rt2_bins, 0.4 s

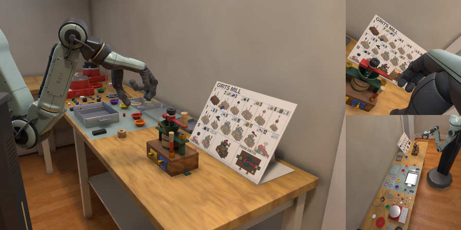R 26 -461 1083, 5 -20 -98, 23 -95 21, 46, tips 19 23 149, 30 89 150, 8 89 150, -13 49 79. Base. Camera -850 -451 1327, 94 -13 -33, -14 -99 0

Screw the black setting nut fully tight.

0 128 129 128 128 128 128 152 128 128 128 128 128 128 128 128 128 128 128 128 128 128 128
